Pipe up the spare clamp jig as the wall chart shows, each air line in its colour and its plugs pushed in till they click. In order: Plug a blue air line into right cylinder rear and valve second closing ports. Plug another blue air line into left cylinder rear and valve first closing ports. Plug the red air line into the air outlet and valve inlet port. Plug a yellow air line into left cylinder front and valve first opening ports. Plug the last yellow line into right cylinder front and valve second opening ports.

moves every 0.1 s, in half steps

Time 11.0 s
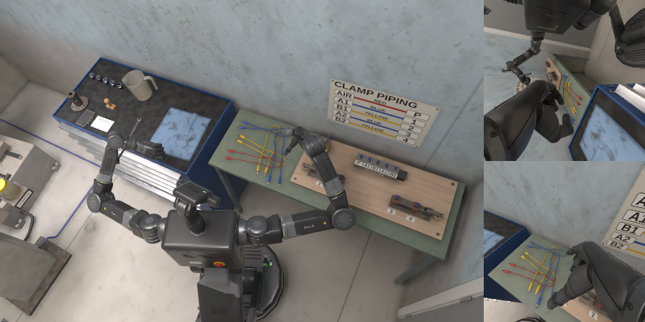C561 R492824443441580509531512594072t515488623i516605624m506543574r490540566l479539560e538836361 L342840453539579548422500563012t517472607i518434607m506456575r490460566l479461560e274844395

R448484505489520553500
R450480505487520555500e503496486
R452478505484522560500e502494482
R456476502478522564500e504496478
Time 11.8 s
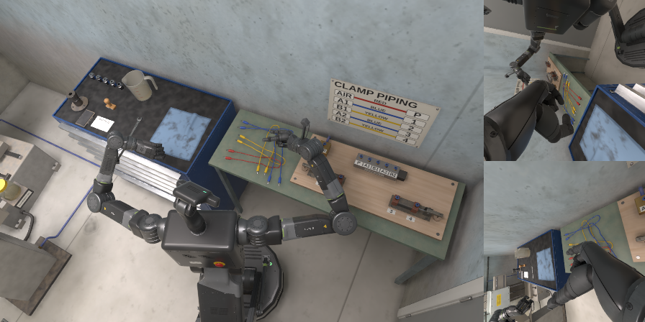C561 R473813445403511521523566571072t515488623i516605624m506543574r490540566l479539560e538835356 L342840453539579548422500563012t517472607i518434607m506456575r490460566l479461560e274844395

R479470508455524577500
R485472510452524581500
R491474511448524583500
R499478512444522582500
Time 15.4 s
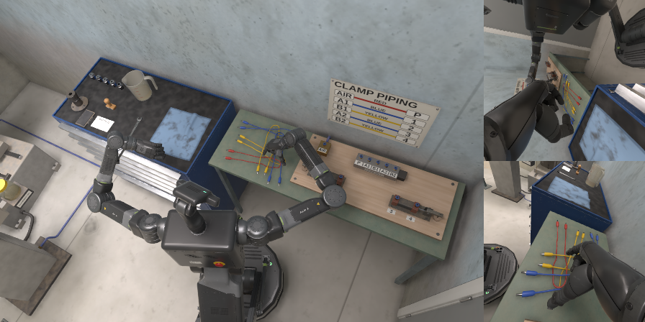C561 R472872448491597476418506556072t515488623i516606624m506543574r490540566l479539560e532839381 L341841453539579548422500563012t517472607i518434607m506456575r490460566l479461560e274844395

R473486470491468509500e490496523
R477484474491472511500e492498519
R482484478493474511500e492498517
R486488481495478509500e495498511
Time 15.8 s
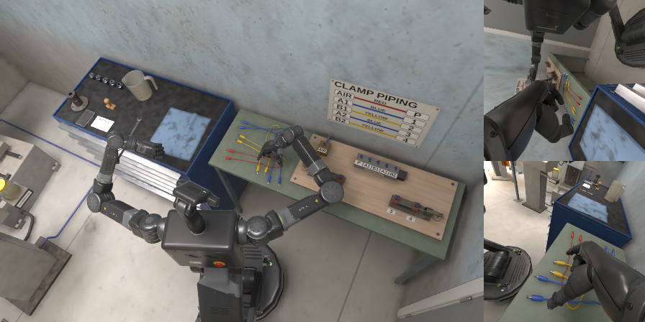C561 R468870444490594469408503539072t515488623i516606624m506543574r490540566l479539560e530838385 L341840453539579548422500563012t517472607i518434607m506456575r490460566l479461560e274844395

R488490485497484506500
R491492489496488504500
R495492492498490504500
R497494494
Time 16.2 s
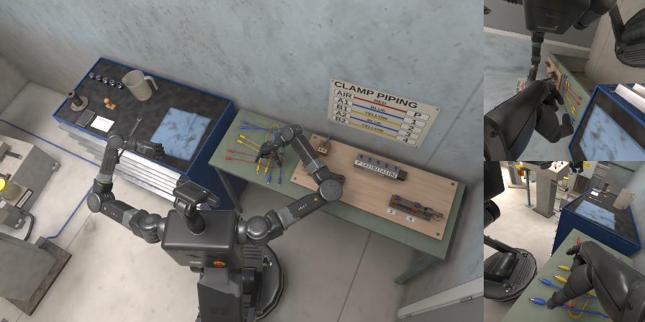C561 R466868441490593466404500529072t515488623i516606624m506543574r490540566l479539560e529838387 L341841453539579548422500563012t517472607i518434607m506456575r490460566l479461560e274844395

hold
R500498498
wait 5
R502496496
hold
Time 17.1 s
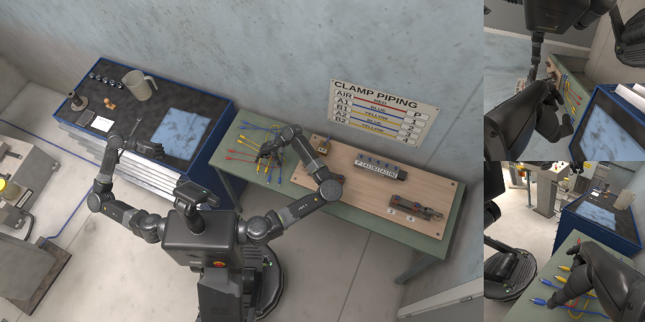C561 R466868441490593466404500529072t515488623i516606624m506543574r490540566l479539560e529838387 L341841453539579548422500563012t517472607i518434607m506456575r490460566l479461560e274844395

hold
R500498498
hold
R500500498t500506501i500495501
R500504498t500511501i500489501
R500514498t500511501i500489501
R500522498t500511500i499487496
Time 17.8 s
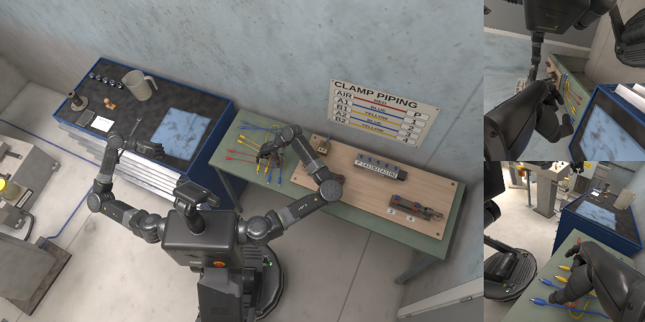C561 R465869441490593466404500529057t515498624i516595625m506543574r490540566l479539560e529839386 L341841453539579548422500563012t517472607i518434607m506456575r490460566l479461560e274844395

R500532498t500511494i499486487
R500538498t500512487i501486483
R500542498t500511483i501490487
R500542498t501509487i502490494
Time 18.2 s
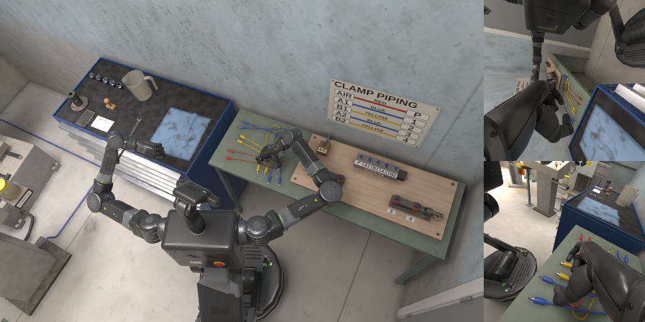C561 R465877441490593466404500529033t516513613i516577609m506543574r490540566l479539560e530842386 L341841453539579548422500563012t517472607i518434607m506456575r490460566l479461560e274844395

R500540498t501511493i501490499
R500536498t501510498i501488500e502506496
R500526498t501512500i500495500
R502516498t501508500i501495500
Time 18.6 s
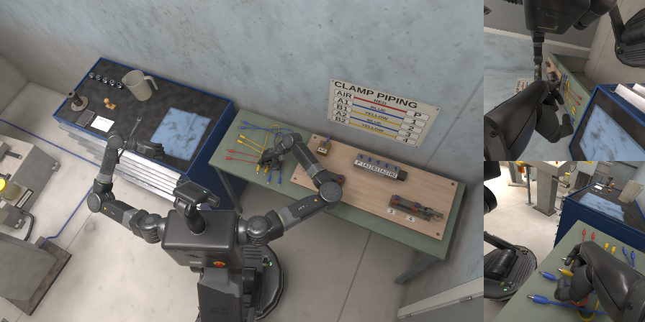C561 R465885441490593465404500529015t517525607i517565608m506543574r490540566l479539560e530844385 L341841453539579548422500563012t517472607i518434607m506456575r490460566l479461560e274845395

R502508498
R500502498t500498500i500499500
Rt500500498i501493497m500500498r500500498l500500499
Rt500499500i500499500m500501500r500501500l501500500
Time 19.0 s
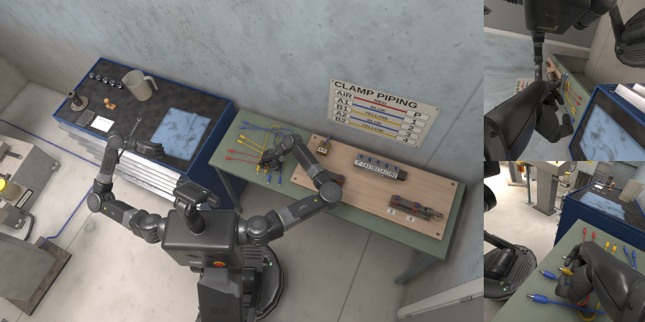C561 R465886441490593466404500529010t517528607i518564608m506543574r490540566l479539560e530844385 L341840453539579548422500563012t517472607i518434607m506456575r490460566l479461560e274845395

Rt500501499i500498499l501500500
Rt501507498i501496498m500500499r500501498l500500498
Rt500502500i500502500m500500501r500500501l499500500
Rr500500501l500500501
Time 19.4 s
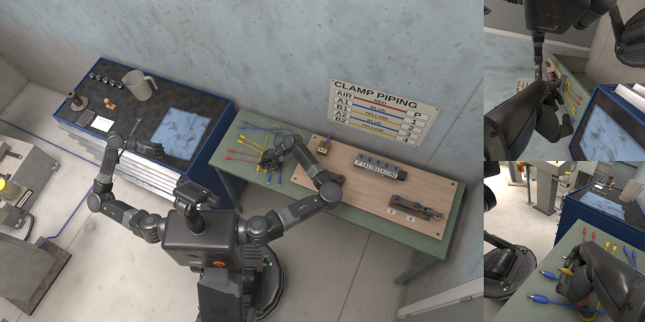C561 R465886441490593466404500529004t518533605i519559606m506543573r490541565l478539558e530844385 L341841453539579548422500563012t517472607i518434607m506456575r490460566l479461560e274845395

Ri499504502m500500501
hold
hold
R502508496
R501520494
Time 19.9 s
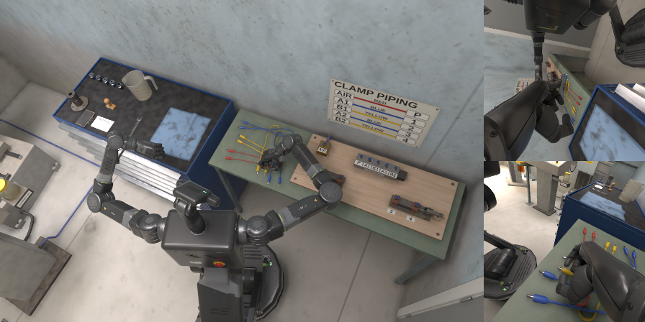C561 R465887441490593466404500529007t517531606i518563608m506543574r490541567l479539560e530844385 L341841453539579548422500563012t517472607i518434607m506456575r490460566l479461560e274845395

R503534490
R503540490
R503538492
R501530494
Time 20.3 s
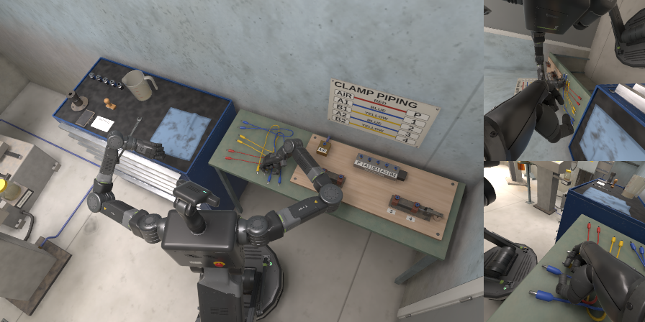C561 R466895439490593465404500529007t517531606i518563608m506543574r490541567l479539560e530847383 L341841453539579548422500563012t517472607i518434607m506456575r490460566l479461560e274845395

R500522496
R500518498
R500514498
R500510498
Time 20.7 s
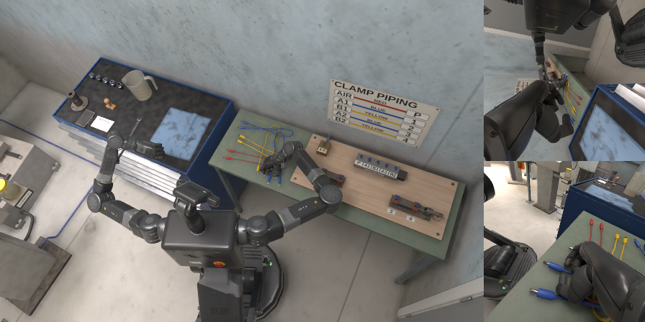C561 R466899439490593466404500529007t517531606i518563608m506543574r490541567l479539560e530848383 L341840453539579548422500563012t517472607i518434607m506456575r490460566l479461560e274845395

hold
Rr500499499
Ri499501501
hold
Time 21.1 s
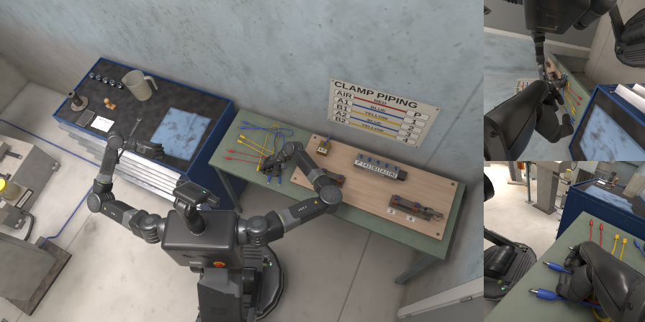C561 R466899439489594466404499529007t517531606i518562607m506543574r490540566l479539560e530848383 L341840453539579548422500563012t517472607i518434607m506456575r490460566l479461560e274845395

Ri499502501
hold
hold
Ri499502502
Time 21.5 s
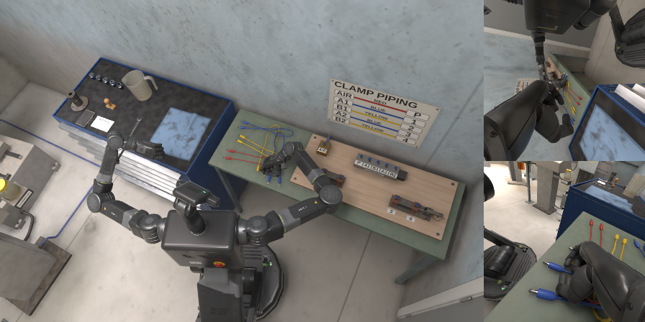C561 R466899439489594466404499529007t517531606i518562607m506543574r490540566l479539560e530848383 L341840453539579548422500563012t517472607i518434607m506456575r490460566l479461560e274845395

R502504498t500502500i500499501
Rt500505500i500496501
hold
Ri501495500
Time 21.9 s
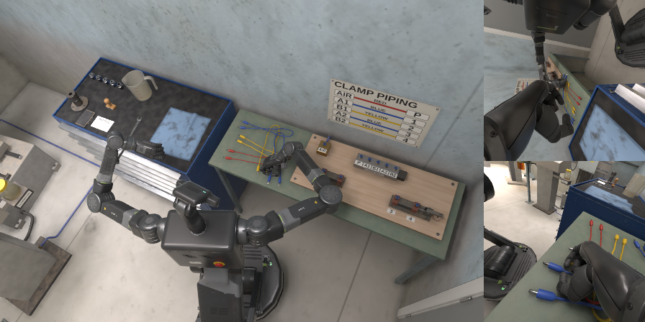C561 R466899439489593466404499529002t518535606i518560608m506543574r490540566l479539560e530848383 L341841453539579548422500563012t517472607i518434607m506456575r490460566l479461560e274845395

Rt500502500i501495500
R502506498i501495500r500501501
Rt500501500i500495500
Rt500502500i500495499
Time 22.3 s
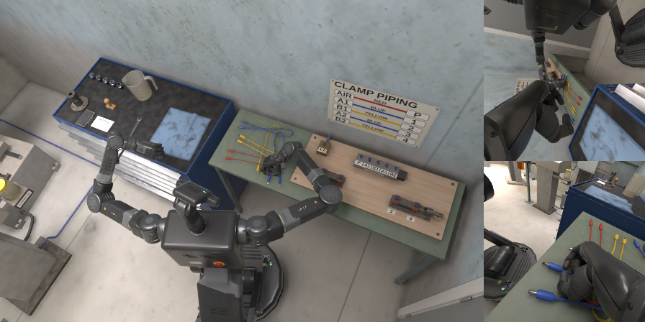C561 R465899439489593466404499529000t517537606i519556608m506543574r490540566l479539560e530848383 L341840453539579548422500563012t517472607i518434607m506456575r490460566l479461560e274845395

Rt500502500i500495499
R504506498t500503500i501495499
Rt501503498i501495498r500500499l500500499
Rt502512492i503487492m500500497r500500497l500500497
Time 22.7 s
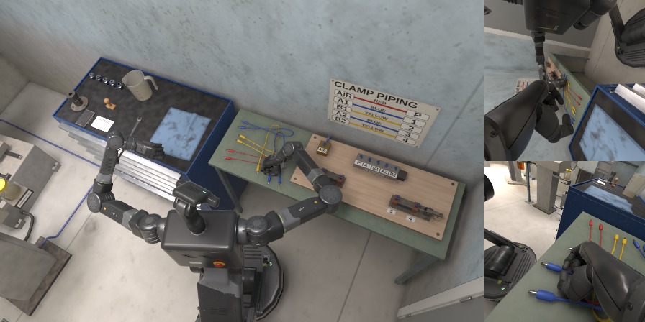C561 R465899439489594466404499529000t518537607i519554608m506543574r490540566l479539560e530848383 L341840453539579548422500563012t517472607i518434607m506456575r490460566l479461560e274845395

Rt503520486i504481486
Rt503521486i504481486m500500497r500500497l501500497
Rm500500497r500500497l501501497
Rm500500497
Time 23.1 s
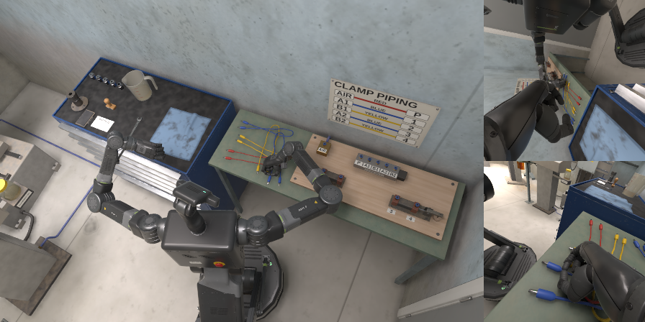C561 R466899439489594466404499529000t518538606i519552607m507543570r490540562l479539556e530848383 L341840453539579548422500563012t517472607i518434607m506456575r490460566l479461560e274845396

Rt503522485i504481485m500500497r500500497l501501498
Rm500500497r500500497l500500498
Rm500500497l500500498
R502502498m500500497r500501497l500500498
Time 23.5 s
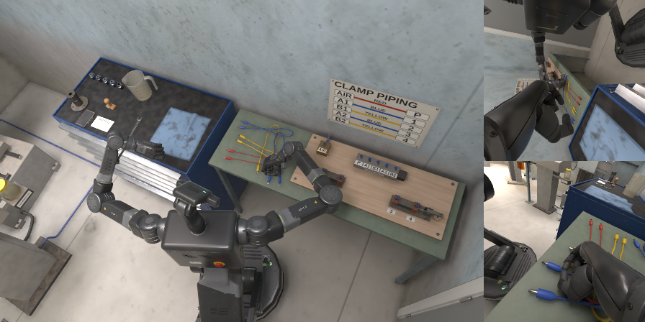C561 R466899439489593466404499529000t518538606i519552608m507544566r490540559l479540553e530848383 L341840453539579548422500563012t517472607i518434607m506456575r490460566l479461560e274845395

R502494498m500500497l500501498 L500498500
R502478500m500501498
R500458502500500500500t503520486i504482486m500501498r499501499 L502498500
R496436504502500500500t502516490i503485490m500501498r499501499l500501499e502474504
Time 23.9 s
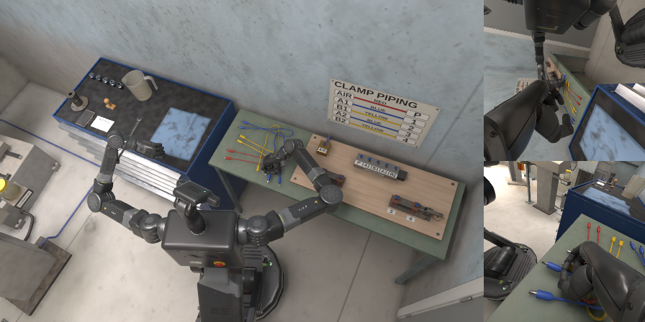C561 R466893440489593466404500529000t518539606i519552608m507545563r490541557l478541552e530847383 L342840454539579548422500563012t517472607i518434607m506456575r490460566l479461560e274845396

R495422509506500499500t501512493i502489493m500501498r500501498l500501498
R493412513514498497500t501511494i502490494r500501499
R491406515522498496500r500502499
R490404517530496495500
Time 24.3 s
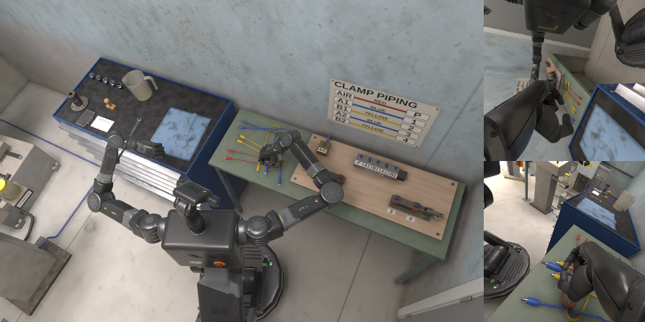C561 R464875443492597478404498528000t518538607i519552608m507545562r490543555l478542550e530841384 L342840454539579548422500563012t517472607i518434607m506456575r490460566l479461560e274845396

R490408517533496493500m500500501l500500501
R490410517537496492500e502466498
R490408517537496492500i502489493e502464498
R490408517538494494500
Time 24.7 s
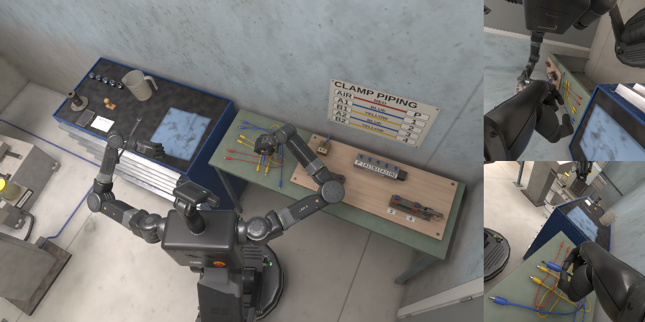C561 R462855448498600505403496524000t518538607i519552608m507545562r490544555l478542551e530834384 L342841454539579548422500563012t517472607i518434607m506456575r490460566l479461560e274844396

R489412515537494492500
R490412517539496492500
R488410517539496492500 L500498498
R485414515538494494500
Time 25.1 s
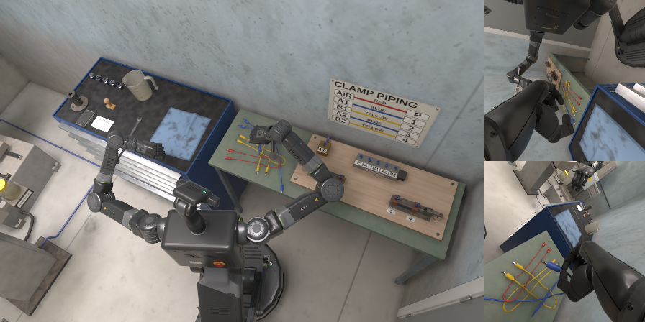C561 R460837453502595533402496519000t518538607i520552609m507545563r490544555l478542551e529829386 L342841454539579548422500563012t517472607i518434607m506456575r490460566l479461560e274845396

R481414516538494494500e493470509
R478416518537496492500
R473416517539496492500t501513493i502488492
R470418517539494492500t501515491i502486490
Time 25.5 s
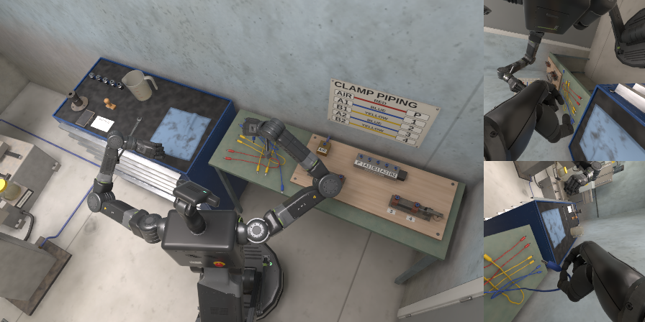C561 R455818458505581558401496514000t518538607i519552609m507545563r490544555l478542551e527822390 L341841454539579548422500563012t517472607i518434607m506456575r490460566l479461560e274845396

R470420517537496492500t502517489i503484488
R470420517538496494500t502519487i504483487
R470420517538494494500t503521485i505481485
R470420517537494492500t502517488i503484488e481470516
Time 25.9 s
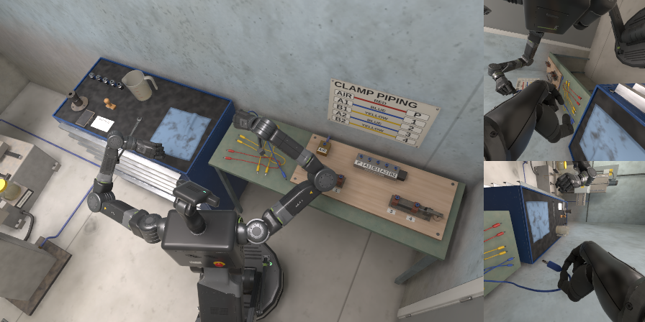C561 R449803463506565576401497510000t518539607i519552609m507545563r490544555l478542551e522817395 L341841454539579548422500563012t517472607i518434607m506456575r490460566l479461560e274845396

R472422517537496492500t502513492i503488492m500500499l500500499
R475422514536496494500t501511493i502489493
R481426512530498495500t501513492i502488492l501500500
R489424507526498497500t501512493i502489493
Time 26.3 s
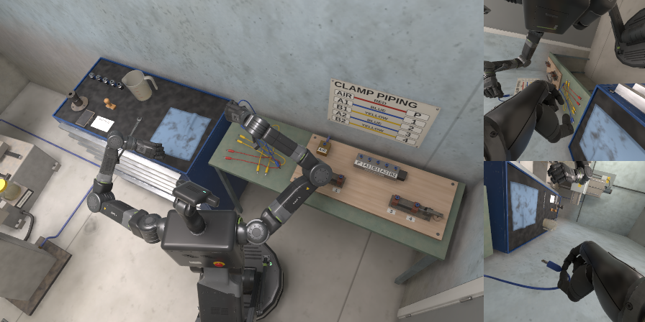C561 R443786467506545589400500507000t518538607i520552609m507545562r490544555l478542550e518811398 L341841454539579548422500563012t517472607i518434607m506456575r490460566l479461560e274844395

R494424501522498498500m500500501
R498426496518500498500
R502426496516500498500t500509495i501491494r500499501e486470499
R502426496516500498500t500510494m500499501l500499501e484466498
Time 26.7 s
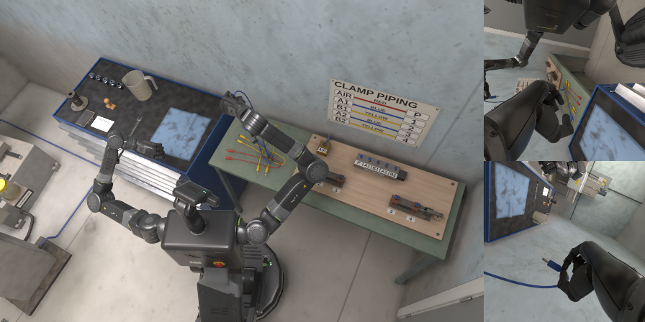C561 R442768468506531595400500506000t518538607i520552609m507545563r490543556l478542550e514805399 L341841454539579548422500563012t517472607i518434607m506456575r490460566l479461560e274844395

R502426496516500500500i501490493
R502426498516500500500t501511493
R504428498516500498500t501512493i502489492
R502428496516500498500m500501500
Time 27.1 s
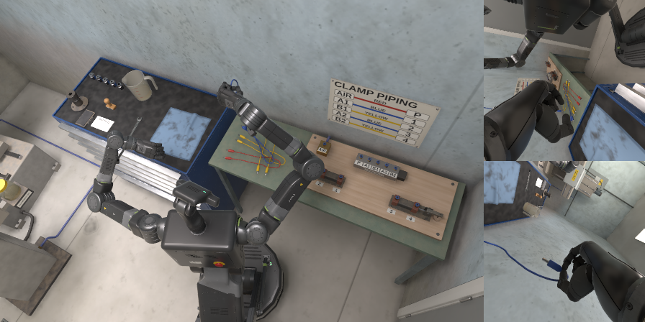C561 R442754468506521598400500506000t518538607i520552609m507544563r490543556l478541551e510799400 L341841454539579548422500563012t517472607i518434607m506456575r490460566l479461560e274845396

R502428496514502499500
R502434496514500499500t501508495i502492495
R502444496512500499500t500505497i501495497m500499502r500500501l501500501
R504460498510500501500m500499503r500499503l501499502
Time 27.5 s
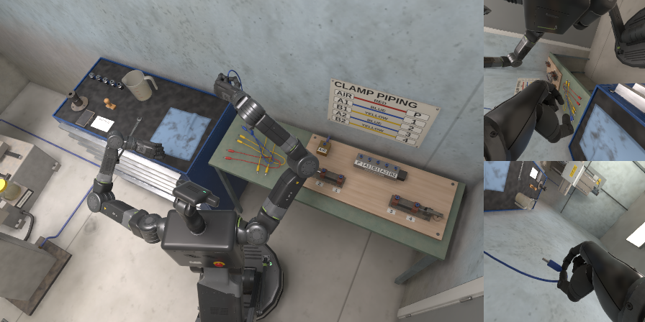C561 R442739468506511599400500506000t518538607i520552609m507545564r490543557l478541552e505793400 L341841454539579548422500563012t517472607i518434607m506456575r490460566l479461560e274845396

R502474498t500506496i500494496m500499503l501499503
Rt500507496i501493496
R502494496502500500500t500508495i501493495
Ri501492495l500501500
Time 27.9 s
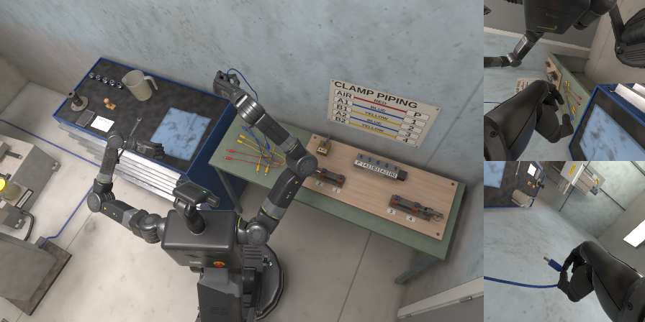C561 R442736468506509599400500506000t518538607i519552609m507544566r490542559l479540554e504792400 L341841454539579548422500563012t517472607i518434607m506456575r490460566l479461560e274845396

Rt501509495r500500499l500501499
Rt501510494i502491494m500500499
Rr500501498
R504500498t501511494i502490493m500501498l500500499 L502496496
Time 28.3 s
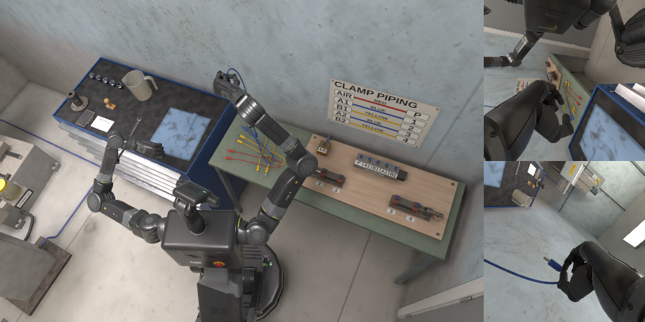C561 R442737468506509599400500506000t518538607i519552609m507544566r490542558l478541553e504792400 L341841454539579548422500563012t517472607i518434607m506456575r490460566l479461560e274845396

Rt501512493i502489493
R504498496m500501498r500500499l500501498
hold
Rr500501499
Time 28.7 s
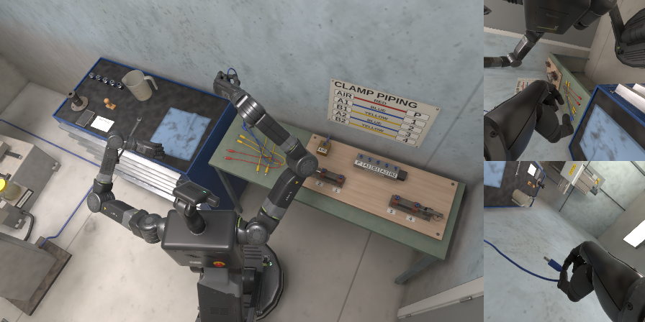C561 R442737468506509599400500506000t518538607i519552609m507545563r490542557l478542551e504792400 L341840453539579548422500563012t517472607i518434607m506456575r490460566l479461560e274844396

hold
Rm500500499
hold
hold
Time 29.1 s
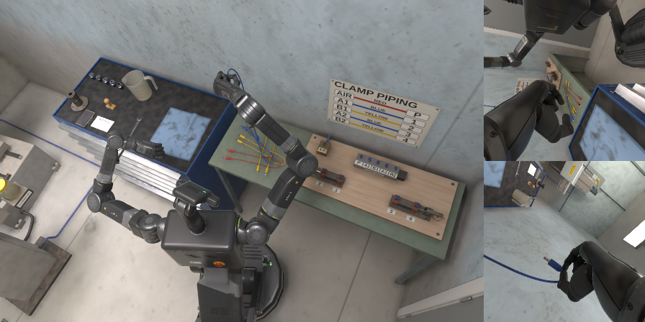C561 R442737468506509599400500506000t518538607i519552609m507545563r490543556l478542551e504792400 L341840453539579548422500563012t517472607i518434607m506456575r490460566l479461560e274844396

hold
hold
hold
hold
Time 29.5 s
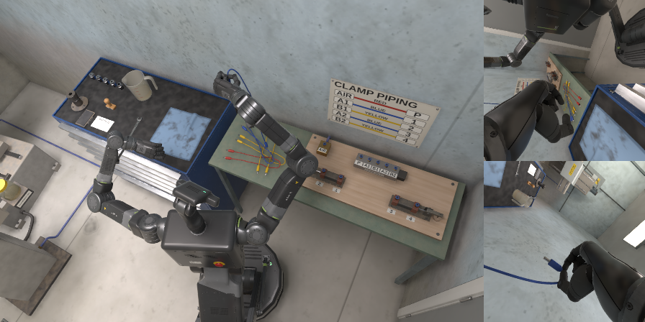C561 R443737468506509599400500506000t518538607i519552609m507545562r490543556l478542551e504792400 L341840453539579548422500563012t517472607i518434607m506456575r490460566l479461560e274844396

hold
hold
hold
hold
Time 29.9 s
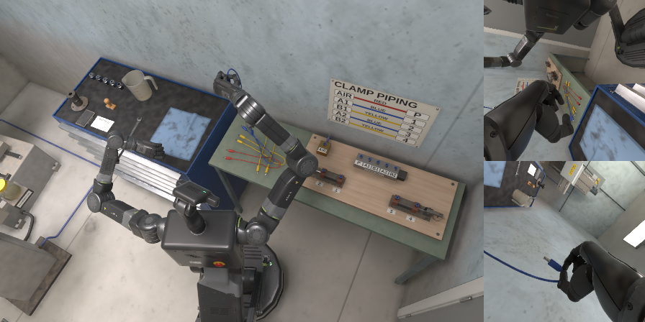C561 R442737468506509599400500506000t518538607i519552609m507545562r490543556l478542551e504792400 L341840453539579548422500563012t517472607i518434607m506456575r490460566l479461560e274844396

hold
hold
hold
hold
